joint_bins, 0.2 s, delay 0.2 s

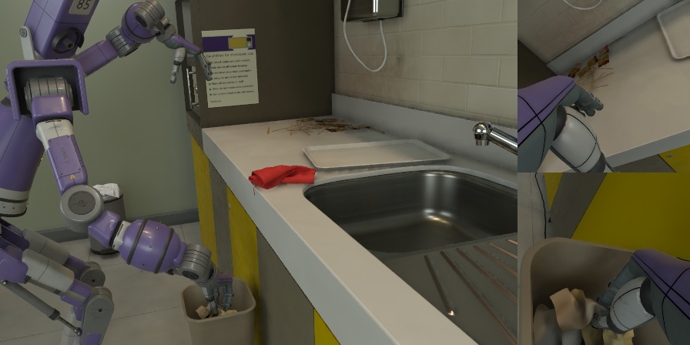R joints 31 37 3 56 84 -54 -87, 395 -422 513, 1 0 -100, 77 64 1, 0, tips 15 38 126, 22 50 125, 2 47 126, -12 47 122. L joints 148 9 -81 94 -101 97 -97, 497 -81 1112, 0 0 -100, -100 0 0, 96, tips 15 12 123, 21 -106 124, 4 -106 125, -13 -107 122. Torso joints 340. Camera 47 -1447 1192, 42 87 -27, 89 -45 -6

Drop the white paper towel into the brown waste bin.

127 129 128 130 128 128 130 30 125 87 143 132 165 139 125 159 136 124 157 132 128 128 128 128 128 128 128 255 128 128 128 128 128 128 128 128 128 128 128 128 128
